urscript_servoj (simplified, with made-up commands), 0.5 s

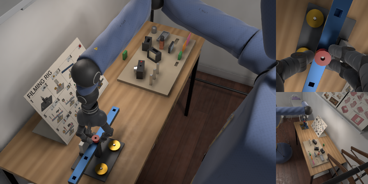R joints 98 5 -99 109 -79 4 161, 585 169 149, -1 0 -100, 84 54 0, 26, tips 0 -26 176, 15 21 177, -15 24 177. Torso joints 712. Base. Camera 21 590 1156, 43 -52 -73, -77 -64 0
servoj([1.7020, 0.0886, -1.7361, 1.8994, -1.3852, 0.0755, 2.8021])
rq_move(212)
set_thumb([0.000, -0.026, 0.176])
set_index([0.015, 0.021, 0.177])
set_middle([-0.015, 0.024, 0.177])
set_torso([0.712])
set_base([0.000, 0.000, 0.0000])

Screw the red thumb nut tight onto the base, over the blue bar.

servoj([1.7277, 0.0873, -1.7681, 1.9071, -1.3444, 0.0829, 2.3443])
rq_move(202)
set_thumb([0.000, -0.027, 0.176])
set_index([0.015, 0.027, 0.178])
set_middle([-0.015, 0.027, 0.178])
set_torso([0.713])
set_base([0.000, 0.000, -0.0001])
